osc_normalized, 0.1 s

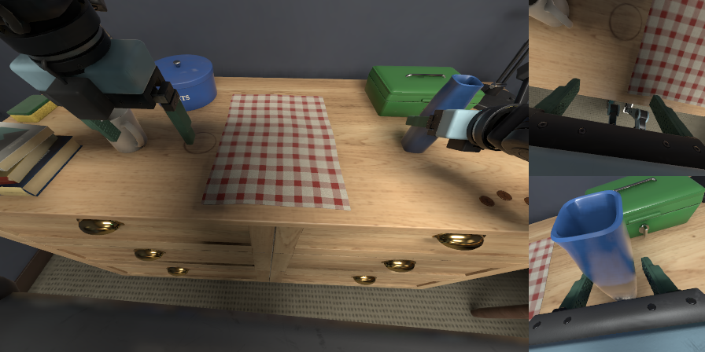R 601 -343 937, 84 -1 -54, -2 -100 -1, 75. L 430 196 1012, 20 0 -98, 1 -100 0, 110. Base. Head 4 53. Camera 219 6 1200, 61 5 -79, 7 -100 0

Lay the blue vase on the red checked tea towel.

[0.000, 0.000, 0.000, 0.000, 0.000, 0.000, 0.24, 0.000, 0.000, 0.000, 0.000, 0.000, 0.000, -1.00, 0.000, 0.000, 0.000, 0.000, 0.000]
